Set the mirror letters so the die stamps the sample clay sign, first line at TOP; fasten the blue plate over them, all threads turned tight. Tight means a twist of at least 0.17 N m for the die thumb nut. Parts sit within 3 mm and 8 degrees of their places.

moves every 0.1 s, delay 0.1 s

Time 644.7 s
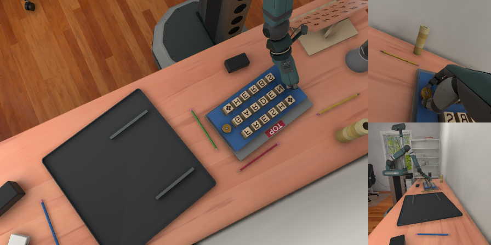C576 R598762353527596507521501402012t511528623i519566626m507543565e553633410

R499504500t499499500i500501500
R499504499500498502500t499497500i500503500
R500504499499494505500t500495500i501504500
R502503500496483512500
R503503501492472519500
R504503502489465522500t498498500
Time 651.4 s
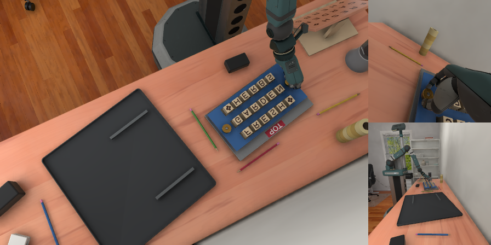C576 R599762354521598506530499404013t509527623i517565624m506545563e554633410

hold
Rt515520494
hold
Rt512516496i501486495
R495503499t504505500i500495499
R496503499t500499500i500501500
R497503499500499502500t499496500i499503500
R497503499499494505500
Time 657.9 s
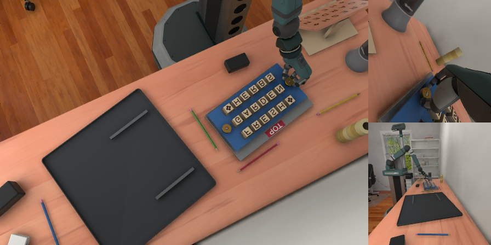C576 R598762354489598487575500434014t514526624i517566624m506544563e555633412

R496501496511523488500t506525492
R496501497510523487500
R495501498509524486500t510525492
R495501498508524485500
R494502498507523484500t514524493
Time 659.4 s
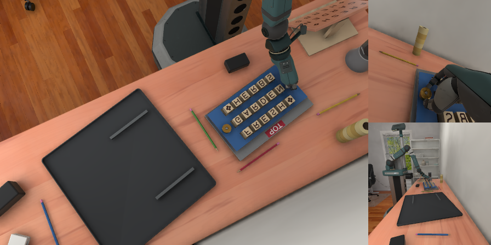C576 R597762353529596506520500402013t506528622i517568625m506545562e553633410

R498496500t502489501i500509500m500499505
R499489500500500500500t506487502i499507500m500499506
R499480499t508491502i498503500m500501507
R498474500t506498501i498500500m500500506
R497466504500499501500m500500505
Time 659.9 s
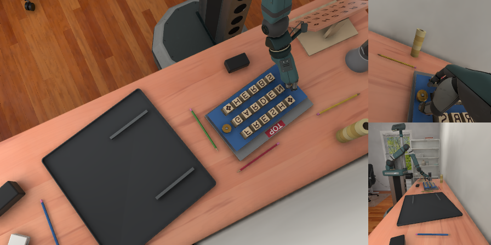C576 R596756353529596505519500402029t513516624i516576625m506544569e551630411

R495459508499496503500m500499504
R490455516498492506500t501501500
R486453523497488509500
R483453529496485511500
R482455532495483512500
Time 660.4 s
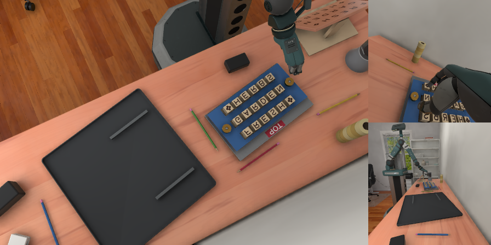C576 R591735360519598505531499405027t515518624i515576625m506543574e542615425

R483460530496484511500
R485465526497486510500
R489475519498490507500
R493483513499493505500
R497492507500496503500
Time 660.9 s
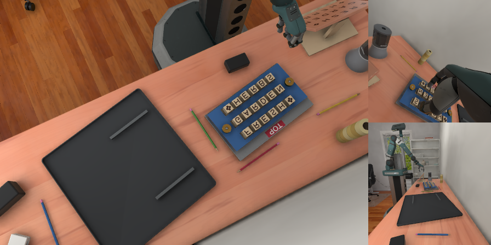C576 R582718373503600500552499415027t515518624i515576625m506543574e530602445

hold
hold
hold
hold
hold
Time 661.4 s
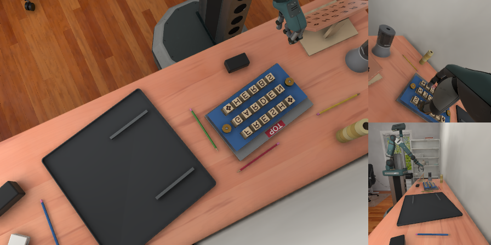C576 R582717374501600500554500416027t515518624i515576625m506543574e529601447

hold
hold
hold
hold
hold
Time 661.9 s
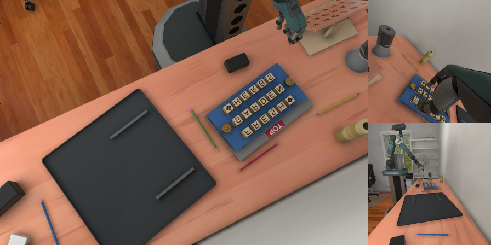C576 R582717374501600500554500416027t515518624i515576625m506543574e529601447

done
